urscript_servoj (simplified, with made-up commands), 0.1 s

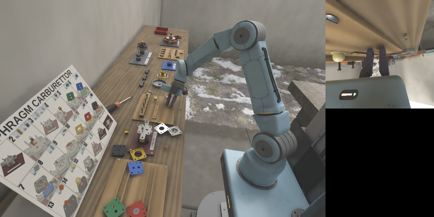R joints 53 34 14 106 11 66 -146, 462 -239 24, 21 52 -83, -92 39 1, 14. Torso joints 431. Camera 453 536 579, 5 -80 -60, -99 -12 8
servoj([0.9332, 0.5893, 0.2468, 1.8475, 0.2000, 1.1595, -2.5414])
rq_move(205)
set_torso([0.431])

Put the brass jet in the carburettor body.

servoj([0.9323, 0.5900, 0.2471, 1.8467, 0.2009, 1.1580, -2.5406])
